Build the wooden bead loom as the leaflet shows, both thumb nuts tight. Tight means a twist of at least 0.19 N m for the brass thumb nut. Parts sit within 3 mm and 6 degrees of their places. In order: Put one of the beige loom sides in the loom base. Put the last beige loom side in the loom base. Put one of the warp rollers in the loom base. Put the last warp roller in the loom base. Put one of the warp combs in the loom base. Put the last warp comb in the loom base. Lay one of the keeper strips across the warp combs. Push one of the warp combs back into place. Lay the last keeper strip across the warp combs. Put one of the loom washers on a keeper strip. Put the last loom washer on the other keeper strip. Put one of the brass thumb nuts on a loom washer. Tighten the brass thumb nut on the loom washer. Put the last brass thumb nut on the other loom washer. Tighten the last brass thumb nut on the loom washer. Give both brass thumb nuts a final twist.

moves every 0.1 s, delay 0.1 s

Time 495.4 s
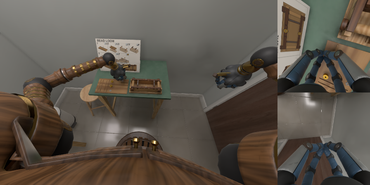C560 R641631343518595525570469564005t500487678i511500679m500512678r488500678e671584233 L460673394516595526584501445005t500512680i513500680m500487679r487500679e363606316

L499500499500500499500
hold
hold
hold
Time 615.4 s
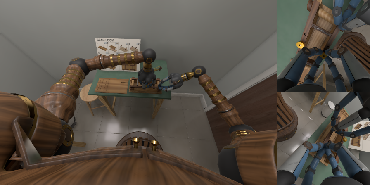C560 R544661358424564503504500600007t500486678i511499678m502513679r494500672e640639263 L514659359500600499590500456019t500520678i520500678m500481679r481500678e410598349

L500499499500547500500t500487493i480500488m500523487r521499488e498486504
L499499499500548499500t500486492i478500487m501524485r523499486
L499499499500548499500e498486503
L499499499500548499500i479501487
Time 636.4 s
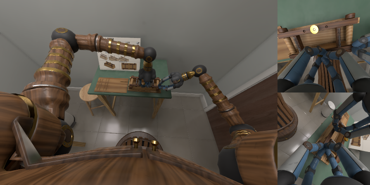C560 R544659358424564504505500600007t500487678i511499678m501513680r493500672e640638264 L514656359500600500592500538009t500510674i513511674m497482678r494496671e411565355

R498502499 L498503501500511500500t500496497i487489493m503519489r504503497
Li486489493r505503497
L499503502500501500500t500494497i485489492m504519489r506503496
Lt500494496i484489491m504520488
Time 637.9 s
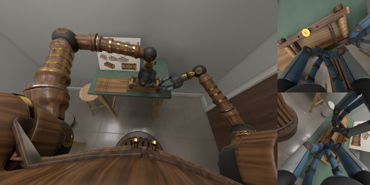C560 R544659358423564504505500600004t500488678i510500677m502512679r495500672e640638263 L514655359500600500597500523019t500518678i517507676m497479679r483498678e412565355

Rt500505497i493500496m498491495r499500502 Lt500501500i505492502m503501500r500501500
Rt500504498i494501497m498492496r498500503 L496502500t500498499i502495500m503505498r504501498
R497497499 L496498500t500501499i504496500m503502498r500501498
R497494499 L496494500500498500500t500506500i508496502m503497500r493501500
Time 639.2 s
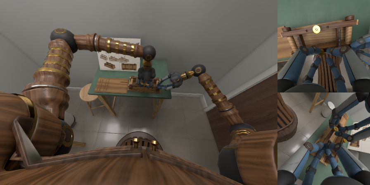C560 R542658358423564503504500600008t500486680i512500679m501514680r491500678e640638264 L513654360500600500586500551034t500527679i527500679m500473679r473500679e410565354

R499494499r498500501 L497500501500481500500
R499494499 L496499501500469500500e497502500
R498495499 L495499501500459500500e497502499
R496497499 L495500501500455500500e497505499
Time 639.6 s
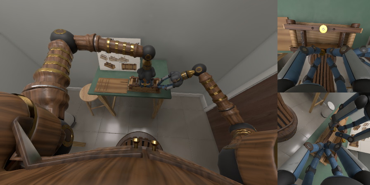C560 R542656358424564503505500600008t500487680i512500679m500514680r489500679e640637265 L512654360500600500562500579034t500527679i527500679m500473679r473500679e409566354

R495498500 L496500501500454500500e497507499
R494500500 L497502500500457500500e500505500
R495500500e498501505 L498503499500463500500
R496501499 L499505499500473500500
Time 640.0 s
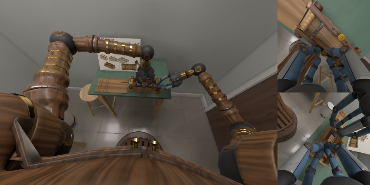C560 R541655358424564503504500600008t500487680i512500679m500514680r489500679e640637266 L510654361500600500499500600034t500527679i527500679m500473679r473500679e408566353

R498502499 L500505499500484500500
R498504499 L500507498500493500500
L499504499
R499500499 L499502499
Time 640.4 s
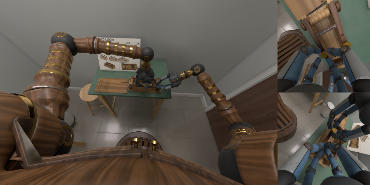C560 R540657358423564503504500600007t500487680i512500679m500514680r488500679e639638266 L511658361500600500478500597034t500527679i527500679m500473679r473500679e408569353

L499501499500500500500
hold
hold
hold
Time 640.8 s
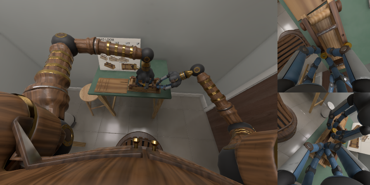C560 R540657358424564503504500600007t500487680i512500679m500514680r489501678e639638266 L511658361500600500478500597034t500527679i527500679m500473679r473500679e408570353

hold
hold
hold
R498500499
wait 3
R499500499r499499501
R499502499
hold
hold
R499501500i500500499r497499501
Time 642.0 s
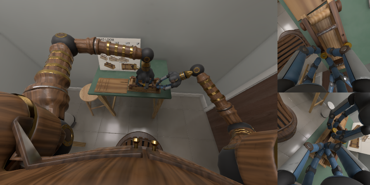C560 R540658358424564503504500600007t500487680i512500680m501514680r490500678e639638266 L511658361500600500478500597034t500527679i527500679m500473679r473500679e408570353

Rr496499502
R498501499
Rr495499502
hold
Rr494499503
Lm500501500r502500500
R499502499 Lt500494500i494500500m500507500r507500500
Rr493499503 Lt500489500i489500500m500508500
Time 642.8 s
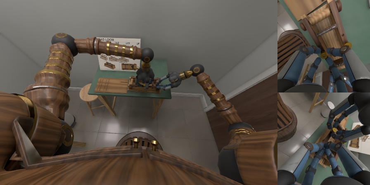C560 R540658359424564503504500600007t500487680i513500679m501514680r490500678e639638266 L511658361500600500478500597033t500527679i527500679m500474679r474500679e408570353

Lt500495500i493500500r507500499
R498501499r492499504 Li494500499m500506499r506500499
Rr491499504 Lt500495497i494500496m500508496r508501496
Lt500488494i486500492m500516491r516501491
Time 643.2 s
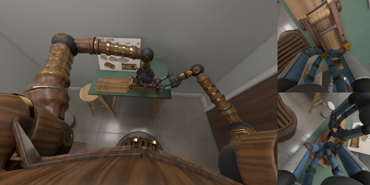C560 R540658359424564503505500600007t500487680i513500679m501514680r490500678e639638266 L511658361500600500478500597021t500521679i520500679m500480680r479500680e408570354

Rr491499505 Lt500483490i478500486m500523485r524500485
Rr490499505 Lt500483490i477500486
L499498500500505500500i478500487r523501486
L499498499500512500500t500484491m499523486
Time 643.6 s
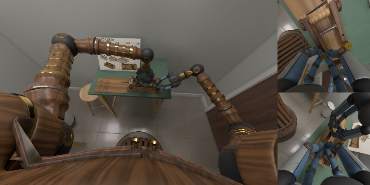C560 R540658358424564503505500600007t500487680i513500679m501514680r490500678e639638266 L511658361500600500481500598019t500519678i519500678m500481679r480499679e408570353

Rr489499505 L499498499500517500500
L499498499500518500500
Rr488499505 L499498499501518500500
L499498499501518500500i479504488m504522487r523497486
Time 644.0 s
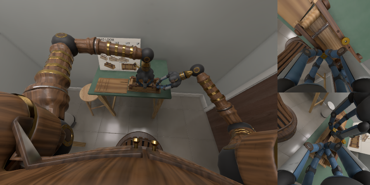C560 R540658358424564503505500600007t500487680i513500679m501514680r490500678e639638266 L511658361500600500507500600018t500519678i518497678m496481678r480503679e408570353

L499498499500518500500
Rr488499505 L499498499500518500500i480507488m507522487r524493486
Rr487499506 L500498499500519500500i481509488m508522487e502497501
Re499501502 L499498499500519500500i480511488m510522487r523490486
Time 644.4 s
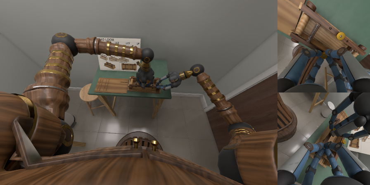C560 R540657358424564504505500600007t500487680i513500679m501514680r490500678e640638266 L511657361500600500534500594018t500519678i518494678m495482678r482505678e409568354

L499498499500515500500i479513487r521489487
Rr486499506 L498499500500510500500i479514487m511522487r521487487
R499502499 L499498499500508499500i479516487m512522487r521486487
L499498499500507499500
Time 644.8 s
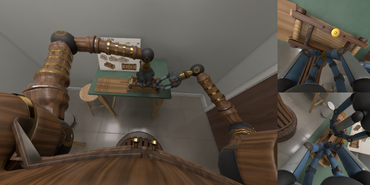C560 R540657358424564503504500600007t500487680i513500679m500514680r489500679e639638266 L511658361500600500549500587017t500519678i518494678m495482678r482506678e409567354

L499498499500506500500t499484491i478518486m513521487r521484487
L499498499500507500500
Rr486499506 L499499500500507500500t499482490m513519488r518498489
L500499500500507500500m504518489r512509493
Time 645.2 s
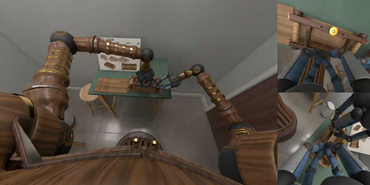C560 R540657359424564503504500600007t500487680i513500679m500514680r489500679e640638266 L510658361500600501558500582015t500521679i517508677m509486676r491485672e408567354

Rr486499506 L501500499499507500500t500480489i481499489m494515492r504516499
L501501498499507499500t500481489i488491493m489508496r503519499
Rr485499506 L501501498500506499500i488490494m488507497r504522499
L502501497500506500500i488489494m487507497r505524498
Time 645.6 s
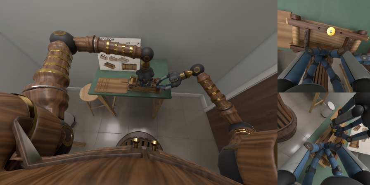C560 R540657359424565503505500600007t500487680i513500679m500514680r489500679e640638266 L510657362500600500565500576011t500520679i512510674m510490674r490485673e408567354

L502502497500510500500t500480488i489489493m487507496r507526496
R499501499 L502502497500515499500t501480488i489489494m487507496r509526495
L502503497500517499500t501480488i489489494m486507496e501499501
L502503496500518499500t501480488i490489494m487508495r512526493
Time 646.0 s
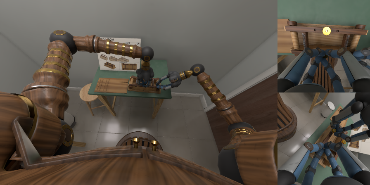C560 R540657359424565503505500600007t500487680i513500679m500513680r488500679e640638266 L510656362499600500579500561011t500519678i511505674m507488675r487486674e409565354

R499502499 L502504496500518499500t501483490i492490496m487508496r511525494
Rr486500505 L502505496500518499500t500490495i490496494m494512492r512513493
L502505496499517500500t500492496i489498494m497513492r514513492
L502506496499515500500i488499493m498514491r516512491
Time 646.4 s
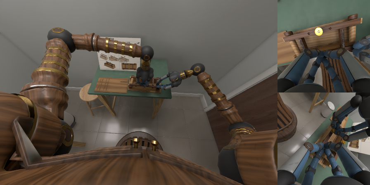C560 R540656359424565504505500600007t500487680i513500679m500513680r488500679e640637267 L510655362500600501591500541007t500514676i511501675m502487676r485488676e409564354

L502506496499510500500t500490495i487499492m498515490r518512490
Lt500490494i486500491m499517489r519511489
L502506495499502500500
hold
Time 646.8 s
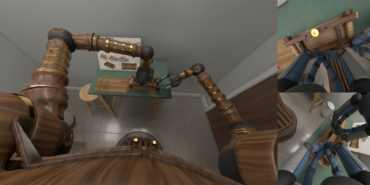C560 R540656359424564503504500600007t500487680i513500679m500513680r488500678e640637266 L510655362500600501595500530007t500514676i511500675m501487676r484489677e409564354

Rr487500506 L500500499500500500500
hold
L500500499
hold
Rr487500506
L499499499
hold
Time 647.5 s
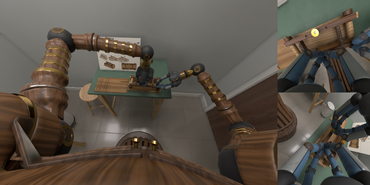C560 R540656358424564503504500600007t500487680i513500679m500513680r488500679e640637266 L510655362500600501595500530007t500514676i511500675m501488676r484489677e408564354

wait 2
Lt500490494i488499491m499515490r519507488
Lt500496497i496499496m499506495r511507493
Lt500506501i508499502m499494501r498507499
Lt500511503i515499504m499486503r490507502
Lt500512504i514499505r489508503
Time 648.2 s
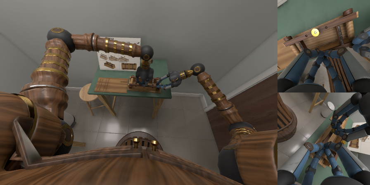C560 R540656358424564503504500600007t500487680i513500679m500513680r488500679e640637266 L510655362500600501595500530017t500520677i517500676m500483676r481494677e408564354

Rr488500506 L500500500t500509503i509500503r491507503
Lt500502501r497504501
Rr488500505 Lt500499500
L499501498500499500500
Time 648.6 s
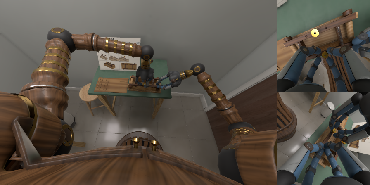C560 R540656358424564503504500600007t500487680i513500679m500513680r488500680e640637266 L510655362500600501595500530033t500527680i526500679m500474679r473500679e408564354

L501504497499495500500
L502506496499489500500
L501504497500481500500
L499501499501472500500
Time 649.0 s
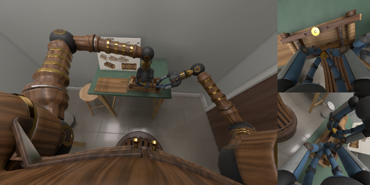C560 R540656358424564503504500600007t500487680i513500679m500513680r488500679e640637266 L511657361500600500589501546033t500526679i526500679m500474679r473501679e409567354

L499500499501462500500e500504500
L499500499500456500500
L499500499500455500500e500504500
Rr488500504 L499500500500457500500
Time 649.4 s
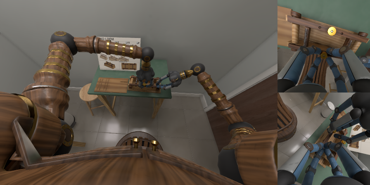C560 R540656358424564503505500600007t500487680i513500679m500513680r488500679e640637266 L510657361500600500544500590033t500526679i526500679m500474679r473501679e408568354

L499500499500468500500
L499500499500482500500
L500500499500492500500
hold
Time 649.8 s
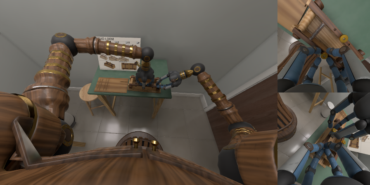C560 R540656358424564503504500600007t500487680i513500679m500513680r488500678e640637266 L511657361500600500512500599033t500526679i526500679m500474679r474500679e408570354

Lr500499500
hold
hold
Rr488500506
Lr499500500
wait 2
Lt500494499i495500500m500505500r505500500
Li490500500m500510500r510500500
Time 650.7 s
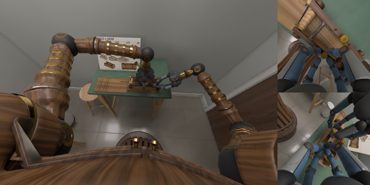C560 R540656358424564503504500600007t500487680i513500679m500513680r488500679e640637266 L511657361500600500512500599030t500525679i525500679m500475679r474500679e408570354

Rr489500505 Lt500494500i495500500m500505500r505500500
Lt500501500i494500500m500505500r505500500
Lt500496498i494500497m500505497r506500497
Lt500489494i484500491m500515491r516500491
Lt500483490i475500484m500523485r525500484
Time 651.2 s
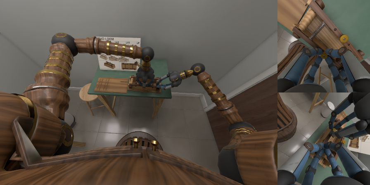C560 R540656359424564503504500600007t500487680i513500679m500513680r488500679e640637267 L511657361500600500512500599021t500521679i520500679m500481679r480500679e408570354

Lt500483489i474500483m500524484r526500483
L500501499500503500500t500483490i475500484m500524485e500499500
Re498500502 L501502498500508500500r525500484e502498501
Rr489500504 L501503497500513500500t500484491
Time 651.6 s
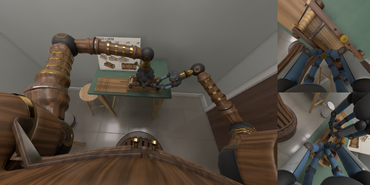C560 R540657358424564503504500600007t500487680i513500679m500513680r487500680e639638266 L511659361500600500516500599018t500520678i519500678m500482678r481500678e409570354

L502505496500515499500i475502485r525499485
R498502500 L502505496500516499500
L502505496500516500500
L502505497499514500500
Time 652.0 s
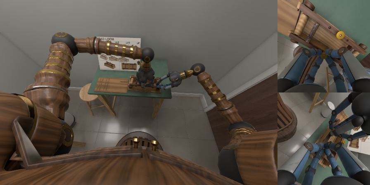C560 R540656359424565504505500600007t500487680i513500679m500513680r488500679e640637267 L511658361500600501537499593018t500520678i519497678m498482677r481503678e409569354

L502505497499510499500
L501505497499507499500
L501505497499506499500e500502500
Rr490500505 L502505497499506499500e501502500
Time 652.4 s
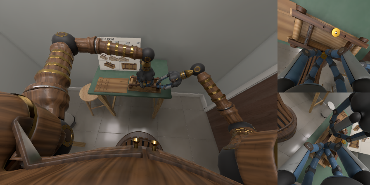C560 R540656359424565503505500600007t500487680i513500679m500513680r488500679e640637267 L511658361499600500549500587018t500520678i519495678m497482677r482504678e409568354

Re498502502 L502505497500506499500e502503500
L502505497500508499500e500504500
Rr490501504 L502505497499512499500e500505500
L501505497499515499500e500504500
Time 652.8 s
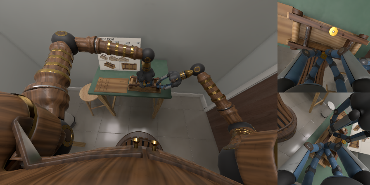C560 R540657359424565503505500600007t500487680i513500679m500513680r488500679e640638267 L511659361499600501558500582018t500520678i519493678m496483677r483505677e410568354

L501505497499517499500e500504500
L501505497499517499500e500503500
L501505497499516499500e500503500
L501504497499516499500
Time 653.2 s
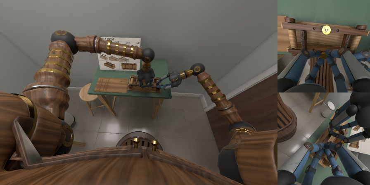C560 R540656359424565503505500600007t500487680i513500679m500513680r488500679e640637267 L511658361499600501576500565016t500520678i518490677m494483677r484508677e410566354

L501504497499516499500m508522487r521490487
L501504497499516499500i477513487m510522487
L501504496499517499500
L500499499500496500500i480515488m515522487r522487487
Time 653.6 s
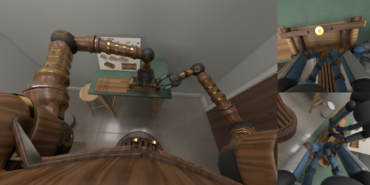C560 R540656359424565503505500600007t500487680i513500679m500513680r488499679e640637266 L511658362500600501588500547016t500520678i514489676m489484676r483510676e409567354

Li482516489m517522487r523485487
hold
L500500499t499483490i479516487m515522486r522486486
Rt500501499
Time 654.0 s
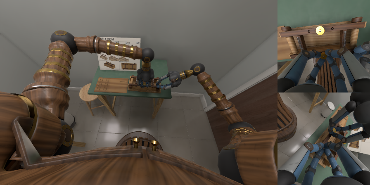C560 R540656359424564503505500600007t500487680i512500679m500513680r488500679e640638267 L511658361499600501585500553016t500520678i516490677m491484677r483509677e409567354

Lt500490494i486505492m504514492r514496492
Rr490501505 L500499499t500498499i498502499m502503499r503498499
Lt500501500i501500500m500499500r499500500
Lt500502500i501501500m501499500r498499500
Lt500502500i501501500m501498500r498499500
Lt500503500i502501500m501498500r497499500
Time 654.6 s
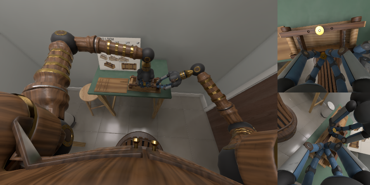C560 R540656359424564503505500600007t500487679i512500679m500513680r488500679e640638266 L511658361500600501585500552020t500522678i518488677m490482677r482509677e409567354

Lt500503500i504502500m501496500r497500500
Lt500501500
Lm500498500
Rr490502504 Lt500501500i503503501m503498501r497497501
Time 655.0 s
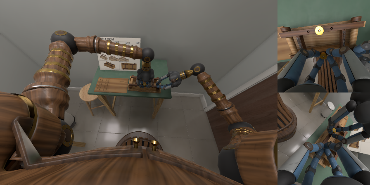C560 R540656359424564503505500600007t500487679i512500679m500513680r488500679e640638266 L511658361500600501585500552026t500524678i522490677m491478677r479509677e409567354

Li503506501m506497501r496494501
L499499499i503507501m506497501r496493501
L499498499t500501501i502506501m505497501
Lr499497501
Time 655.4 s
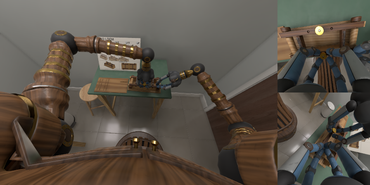C560 R540656359424564503505500600007t500487679i512500679m500513680r488500679e640638266 L511658361500600501585500552030t500525678i525497678m497475678r475502678e409567354

hold
Lm501499500
hold
L499498500
L499493500499500500500i501501500
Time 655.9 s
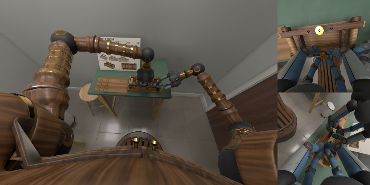C560 R540656359424564503505500600007t500487679i512500679m500513680r488500679e640638266 L511657361500600501585500552033t500526679i526499679m500474679r474500679e409567354

L499488500499497499500e499493500
L499485502499492499500
L499486505500487500500
L500490513500483501500
